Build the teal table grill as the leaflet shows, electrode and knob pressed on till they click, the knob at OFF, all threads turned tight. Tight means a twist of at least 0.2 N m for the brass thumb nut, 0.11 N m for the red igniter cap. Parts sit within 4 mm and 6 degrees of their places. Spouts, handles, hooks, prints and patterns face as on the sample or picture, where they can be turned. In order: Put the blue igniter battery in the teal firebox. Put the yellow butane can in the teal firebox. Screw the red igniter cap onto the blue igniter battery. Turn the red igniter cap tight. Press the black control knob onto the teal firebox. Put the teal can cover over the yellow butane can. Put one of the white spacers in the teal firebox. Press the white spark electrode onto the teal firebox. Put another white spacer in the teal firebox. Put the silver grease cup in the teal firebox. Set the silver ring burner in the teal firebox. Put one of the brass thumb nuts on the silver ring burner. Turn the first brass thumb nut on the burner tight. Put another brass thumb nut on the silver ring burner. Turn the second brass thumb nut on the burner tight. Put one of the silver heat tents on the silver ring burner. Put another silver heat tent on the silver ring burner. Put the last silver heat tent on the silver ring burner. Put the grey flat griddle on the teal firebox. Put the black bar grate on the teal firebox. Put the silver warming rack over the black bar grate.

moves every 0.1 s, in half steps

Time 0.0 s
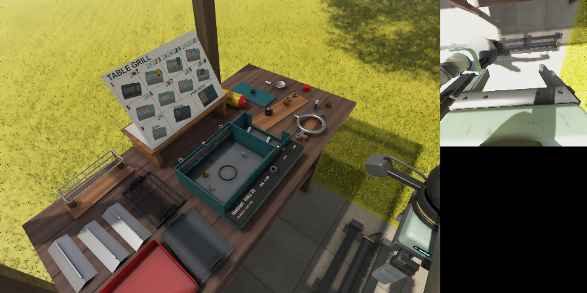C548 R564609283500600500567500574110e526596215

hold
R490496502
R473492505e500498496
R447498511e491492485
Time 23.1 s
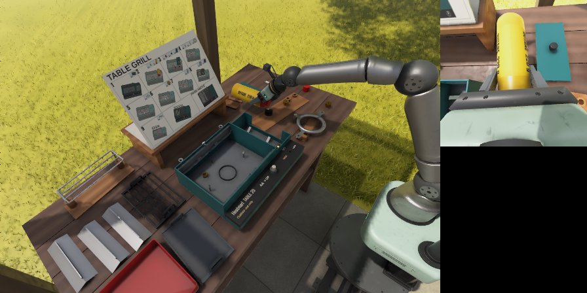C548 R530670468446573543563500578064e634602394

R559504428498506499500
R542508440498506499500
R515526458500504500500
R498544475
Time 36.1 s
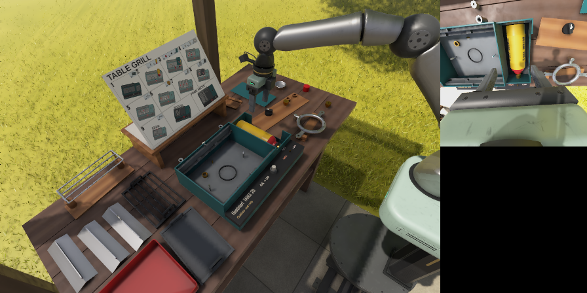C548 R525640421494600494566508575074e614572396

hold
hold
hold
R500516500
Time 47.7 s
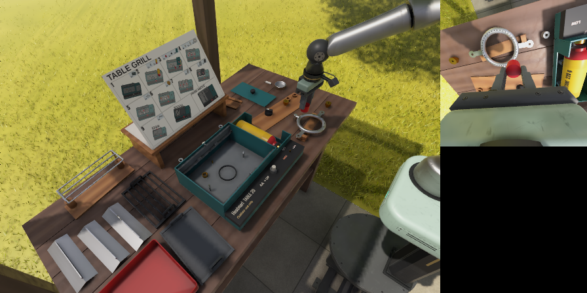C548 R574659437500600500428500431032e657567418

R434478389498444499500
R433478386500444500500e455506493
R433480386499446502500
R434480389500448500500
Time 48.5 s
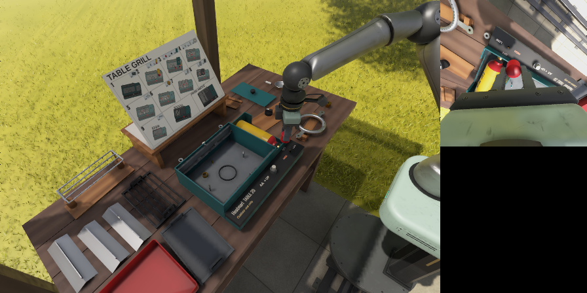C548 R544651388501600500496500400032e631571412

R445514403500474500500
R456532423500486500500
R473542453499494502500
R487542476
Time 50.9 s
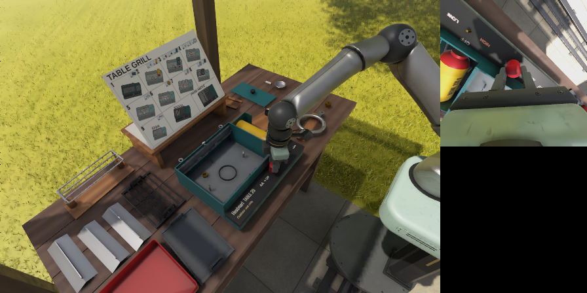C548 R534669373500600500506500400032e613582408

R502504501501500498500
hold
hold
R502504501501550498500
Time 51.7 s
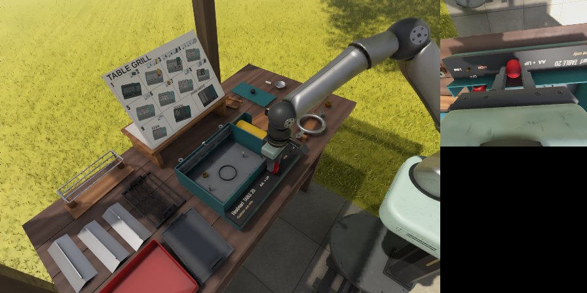C548 R535669373500600500425500434032e613576401

R503504499501618498500
R501504498501618498500
R501504498501618498500
R501504498501618498500
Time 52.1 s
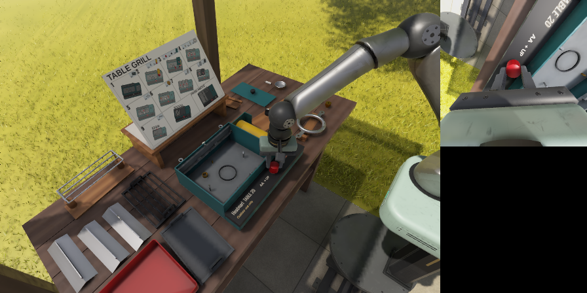C548 R535670373500600500401500516032e614571392

R499504497501618498500
R499504497501618498500
R499504497500618500500e497492468
R496504498500618500500
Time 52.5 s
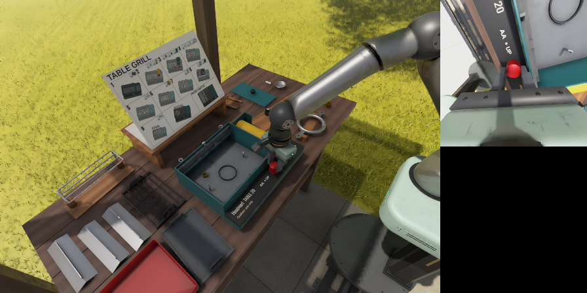C548 R535670373500600500450500587032e614567384

R496504498500618500500
R496504498500618500500
R496504500500618500500
R496504500500616500500
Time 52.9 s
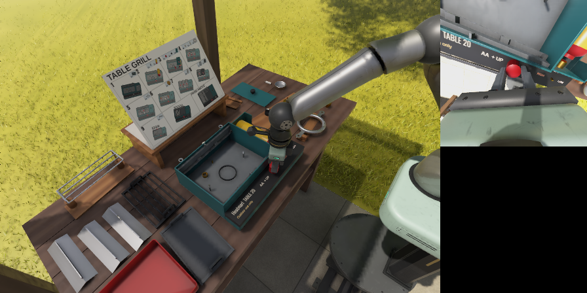C548 R535670372501600500535500594032e613566377

R496504500502616501500
R495504502502618501500
R495504502502620501500
R497504503502620501500
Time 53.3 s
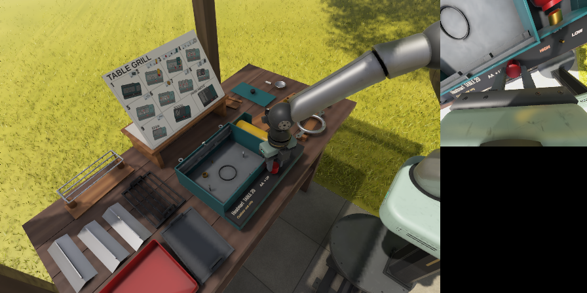C548 R535670372500600500595500532032e612565369

R497504503502618501500
R497504503502618501500
R498504504503618499500
R498504504503618499500
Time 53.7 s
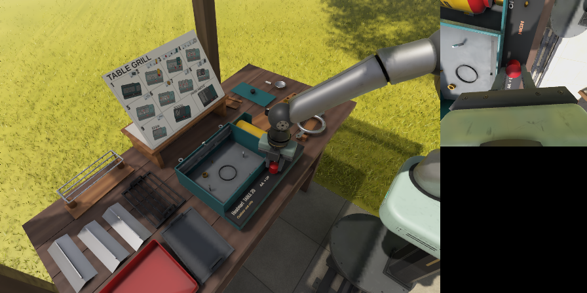C548 R535670372500600500585500447032e611564362

R498504504502618501500
R500504504500618500500e496502476
R500504504501614498500
R501504503501590498500
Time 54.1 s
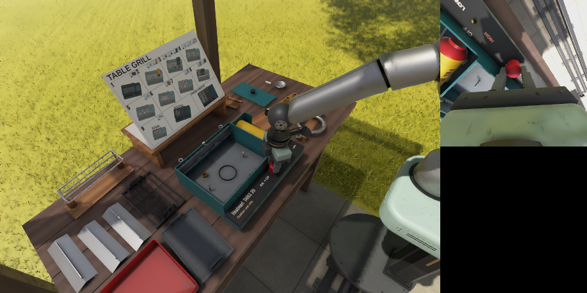C548 R534670372500600500516500401032e610565356

R501504503501564498500
R501504503501554498500e495508463
R502504501501552498500e491512443
R502504501500542500500e491516439
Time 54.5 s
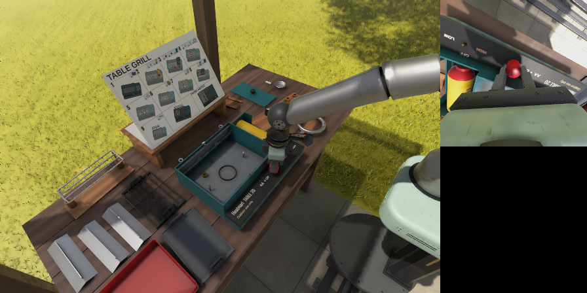C548 R534670373500600499476500403032e609566348

hold
R502502501501506498500
hold
hold
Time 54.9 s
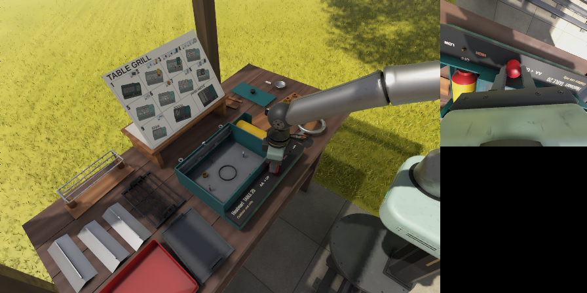C548 R534670373500600500471500404032e608568344

R502502501500500500510
R502502501500500500505
R500502500
hold
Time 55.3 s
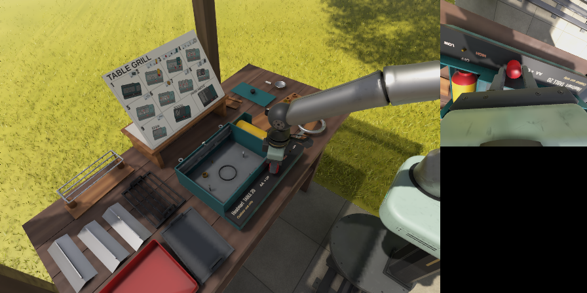C548 R535670373500600500471500404037e608568344

R500500500501478498500e498504490
R500500500500432500500
R499500497500396500500
R501498503500386500500
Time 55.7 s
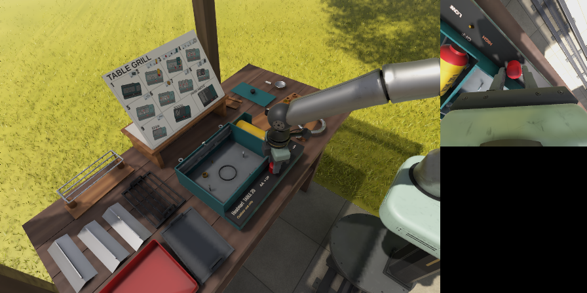C548 R535670373501600500526500404037e608567346

R500500500500384500500
R500500500500384500500
R498500499498384499500
R500500500498382499500e503496528
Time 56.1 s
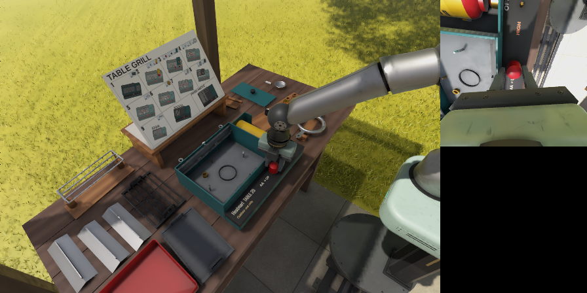C548 R535670373501600500591499459036e610565353

R500500500500384500500
R498500499500384500500
R499500502498384499500
R500500500498384499500
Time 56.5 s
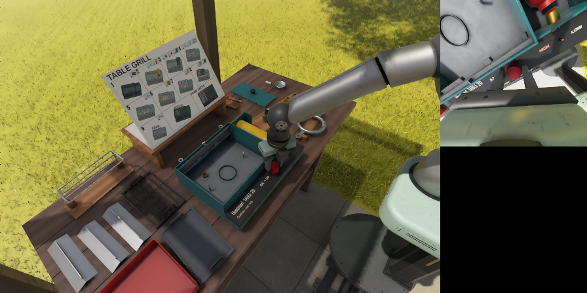C548 R535670373501600500589500545037e610565359

R501500498500384500500
R500500500500384500500
R499500502498384499500
R500500500498384499500
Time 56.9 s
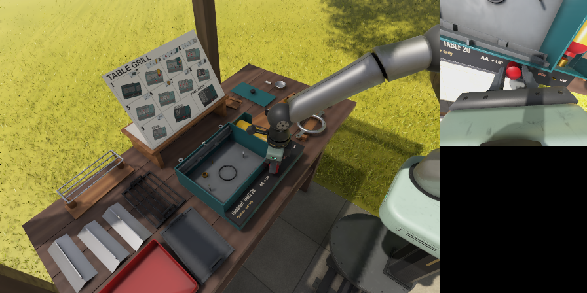C548 R535670373501600500522500598037e611565366

R500500500500384500500
R500500500500384500500
R500502500500384500500
R500502500500384500500
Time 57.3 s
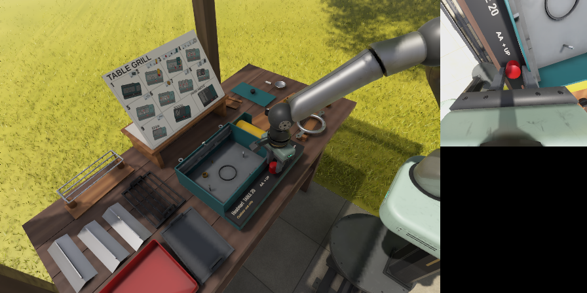C548 R535670373500600500439500579036e612565373

R498500499498384499500
R500500500498384499500
R500500500499382502500
R498500499499384502500
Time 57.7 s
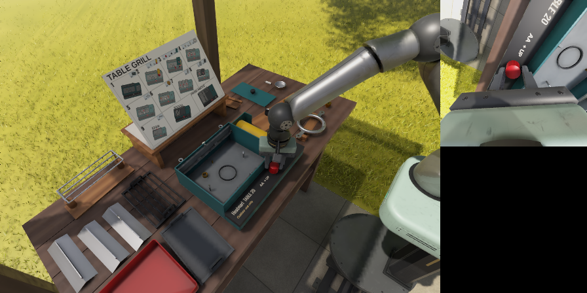C548 R535670373500600500400500502037e613567381

R500502500500384500500
R500500500500384500500
R500500500500384500500
R500500500500384500500
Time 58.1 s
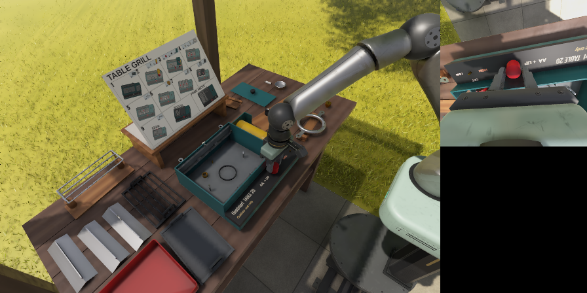C548 R535670373500600500435500424037e613570389

R500500500500384500500
R500500500500384500500
R500500500500406500500
R500500500498452499500
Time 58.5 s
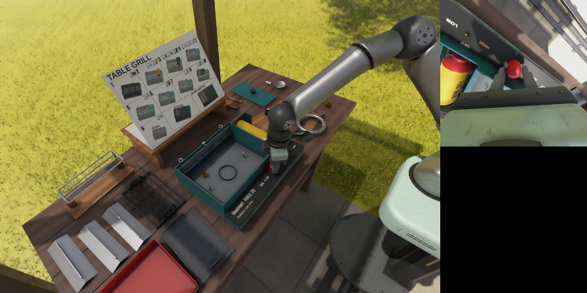C548 R535670373500600500504500400037e613573396

hold
R500502500500500500500
hold
R500500500500500500490
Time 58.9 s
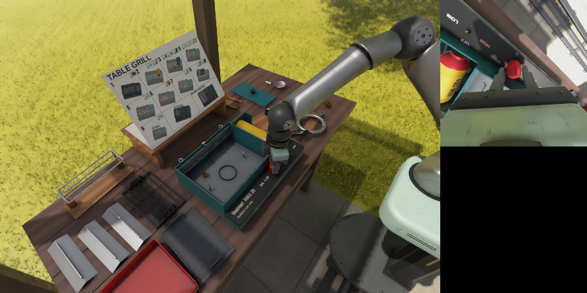C548 R535670373500600500506500400034e613574397

hold
hold
hold
R499500502500522500493
R499500502500568500500
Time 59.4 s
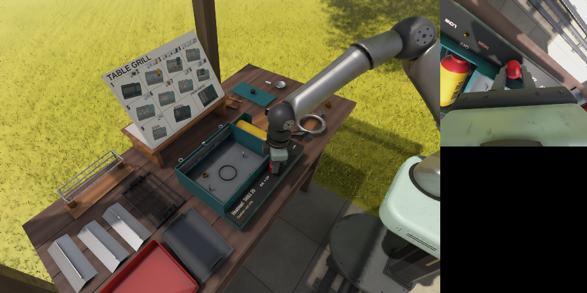C548 R535670373500600500492500400032e613574396

R499500502500604500500
R500500500500616500500
R500500500502616501500
R500500500503616499500
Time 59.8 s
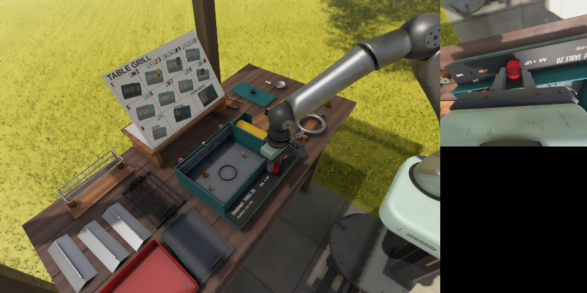C548 R535670373500600500419500441032e613570389

R500500500500616500500
R498500499500616500500
R498500499501616498500
R498500499501618498500
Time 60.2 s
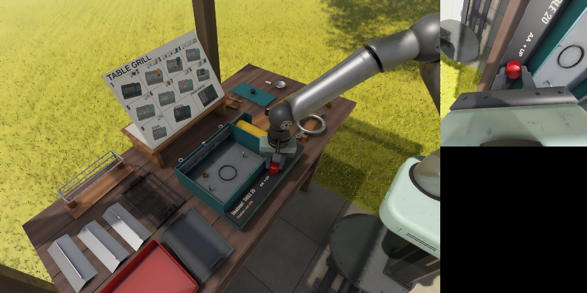C548 R535671373500600500403500526032e613567381

R496500498500616500500
R496500498500616500500
R496500498500616500500
R496500500500616500500
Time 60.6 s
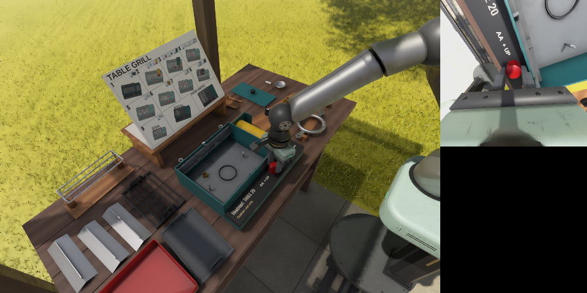C548 R535671373500600500459500591032e612565373

R496500500500616500500
R496500500502616501500
R495500502502616501500
R495500502502616501500
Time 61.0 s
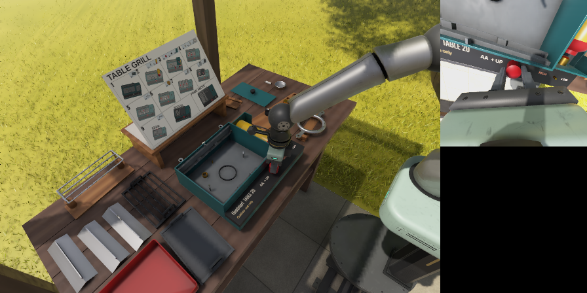C548 R535671372501600499544500590032e611564367

R495498502502618501500
R495498502502618501500
R496498505502616501500
R496498505503616499500
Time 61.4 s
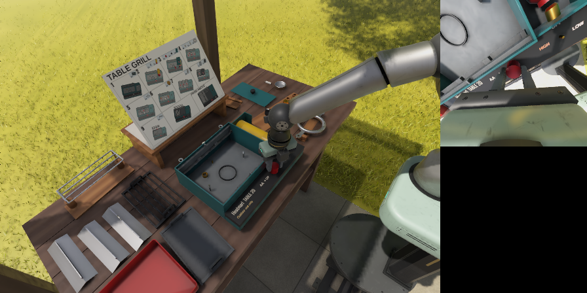C548 R535671372500600499597500523032e611565360

R496498505503616499500
R496498505503616499500
R498498504503616499500
R498498504503616499500
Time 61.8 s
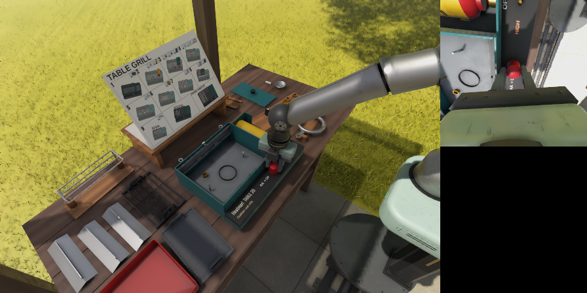C548 R535671372500600500579500439032e610565353

R498498504503616499500
R498498504502618501500
R498498504502616501500
R501500503502616501500
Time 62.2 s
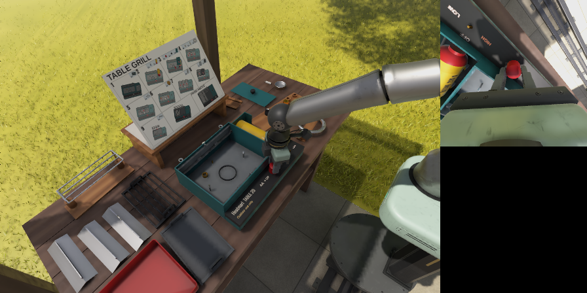C548 R535671373500600500504500400032e608567346

R499498502502596501500e492516455
R499498502501550498500
hold
hold
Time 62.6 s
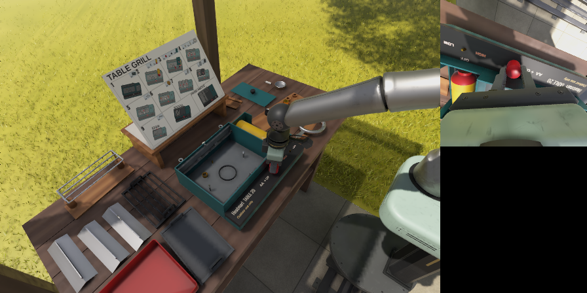C548 R535671373501600500472500404032e607570340

R500500500500502500510
R500500500500502500505
hold
R500500500
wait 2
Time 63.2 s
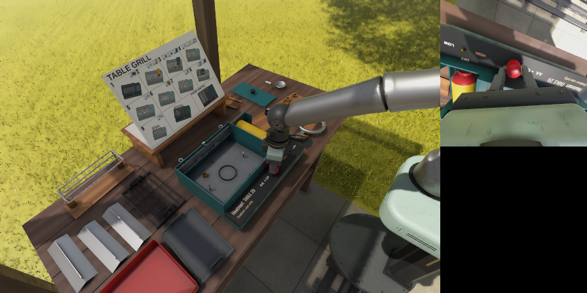C548 R534671373501600500471500404037e607570340

R502482501e508496488
R501460503500496500500e514492484
R502448510500476500500e518484499
R503446528500456500500
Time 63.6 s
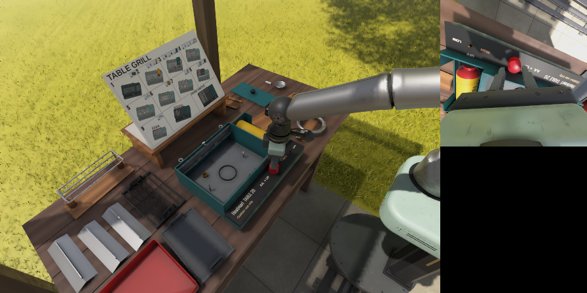C548 R535663374501600500478500402037e609568339

R507456552500438500500
R507470571500426500500
R509488581500420500500
R511502582500418500493
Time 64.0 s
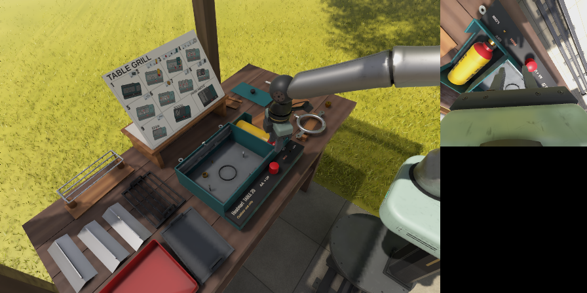C548 R537657388500600500531500405037e611564349

R510510579498420499500
R510514579498420499500
R510518579500420500500
R510520579500420500500
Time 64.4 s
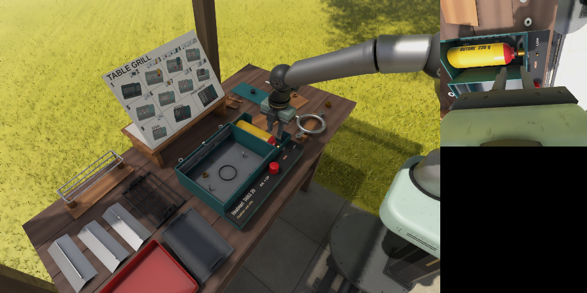C548 R540659405501600500580500440030e610565362

R510520579500418500500
R509518581499418502500
R511518582499420502500
R510520584500420500500
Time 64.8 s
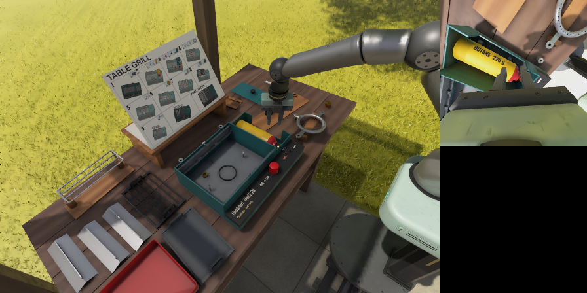C548 R542664423500600500600500497030e609568375

R511520586500420500500
R512522589500420500500
R512524595500420500500
R511526597500420500500
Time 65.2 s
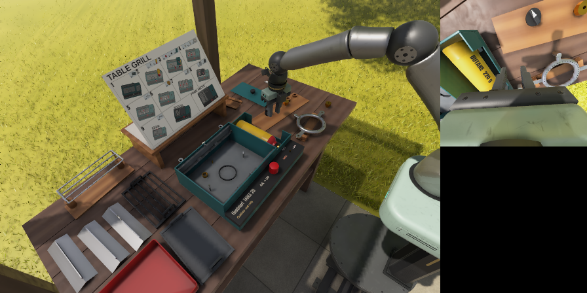C548 R545668443501600500584500555030e609574390

R510532603500422500500
R508536603500430500500
R504540588500454500500
R498540567501478503500
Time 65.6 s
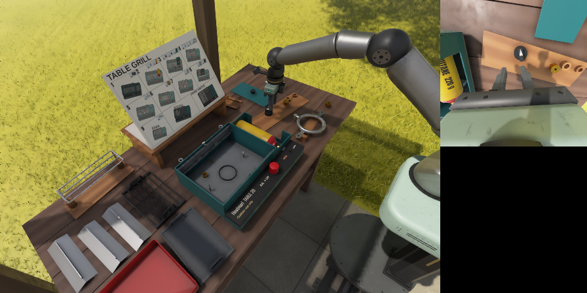C548 R547676464501600499548500588030e608586406

R493534541
R491526516
R495514502500500500500
R497504501
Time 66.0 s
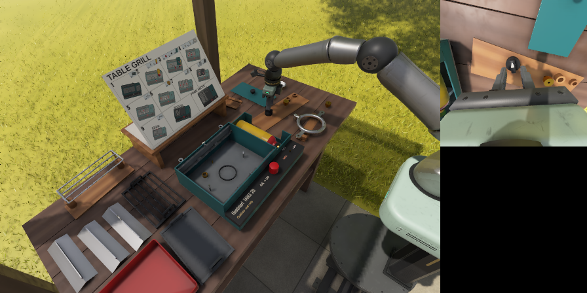C548 R546682470500600500545500589030e607592411

hold
hold
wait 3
R501508498500496500500
R499516497500490500500
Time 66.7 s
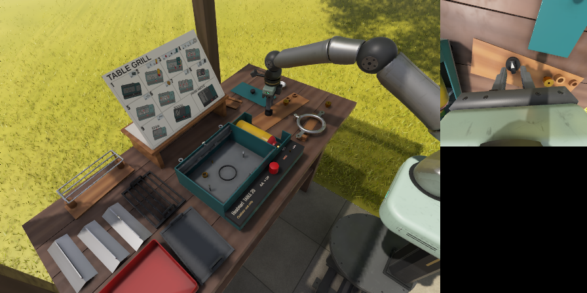C548 R546683470500600500544500590030e607592411

R499524497502492501500
R501526498502494501500
R501524498
R500520500
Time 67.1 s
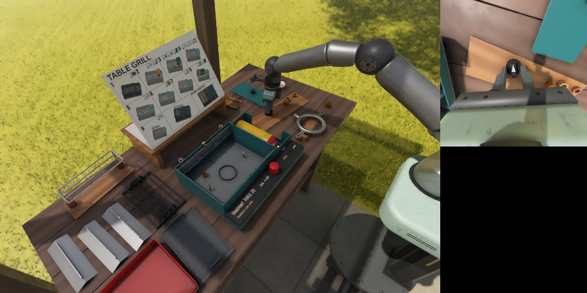C548 R546688469500600500539500592030e606594411

R500510500
hold
R500500500
R500500500500500500470
hold
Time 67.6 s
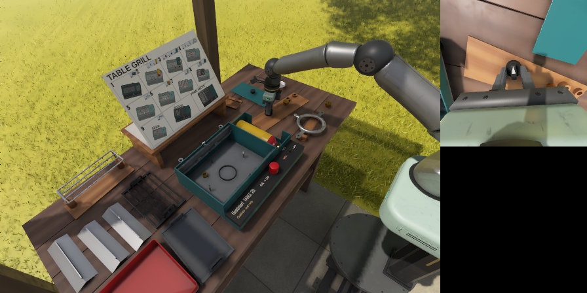C548 R546689469500600500539500592030e606594412

hold
hold
hold
hold
R500480500
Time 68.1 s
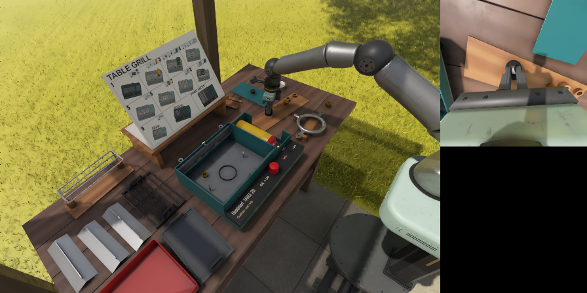C548 R546689469500600500539500592011e606594412

R500456496500502500500
R503432475500506500500
R505420450498510499500
R511420417498514499500
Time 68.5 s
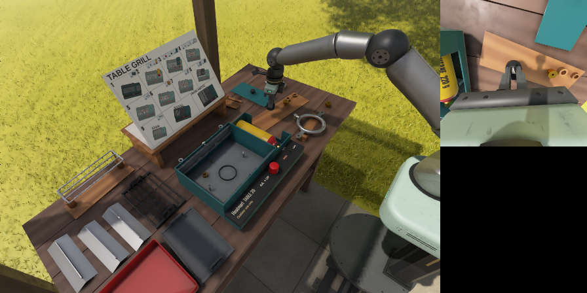C548 R547674462500600500545500590011e609585406

R516432393501516498500
R518446378501518498500
R518458372498518499500
R519466370498516499500
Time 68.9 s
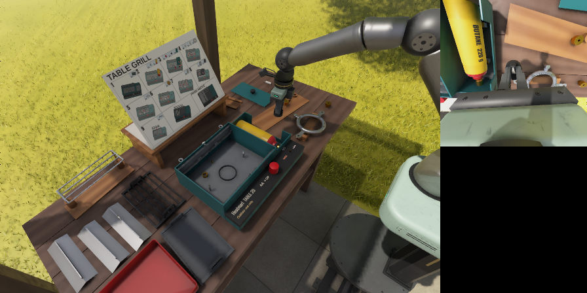C548 R550663435500600500556500583011e616567389

R518468368498516499500
R517474370498514499500
R517484371498512499500
R515502384500510500500
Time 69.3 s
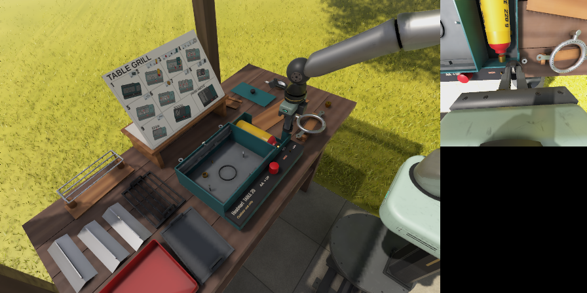C548 R553658406500600500564500577011e624557374

R512520405500508500500
R508536440
R502542470
R500538491
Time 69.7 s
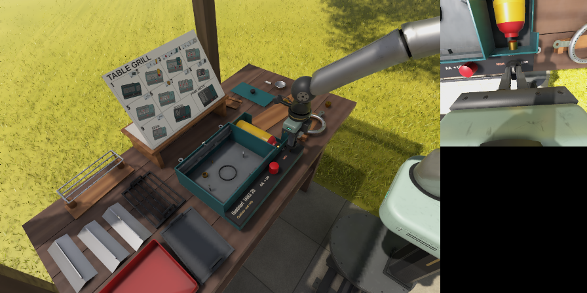C548 R554666395500600500566500575011e625556369

R500526496
R498514499
hold
R500500500
hold
